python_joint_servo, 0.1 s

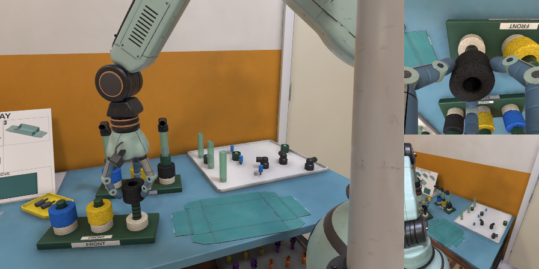R joints -39 34 105 -11 36 17, 389 310 122, 5 -2 -100, 86 51 4, 49, tips 0 -31 147, 29 17 146, -29 17 146. Torso joints 307. Base. Camera -154 449 406, 82 -50 -28, -53 -85 -3
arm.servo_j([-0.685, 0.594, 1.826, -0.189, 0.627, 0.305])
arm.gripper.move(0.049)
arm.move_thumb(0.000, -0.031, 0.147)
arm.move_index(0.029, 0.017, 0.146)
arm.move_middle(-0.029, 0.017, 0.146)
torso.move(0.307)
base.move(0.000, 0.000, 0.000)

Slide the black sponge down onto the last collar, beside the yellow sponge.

arm.gripper.move(0.046)
arm.move_thumb(0.000, -0.030, 0.147)
arm.move_index(0.028, 0.016, 0.146)
arm.move_middle(-0.028, 0.017, 0.146)
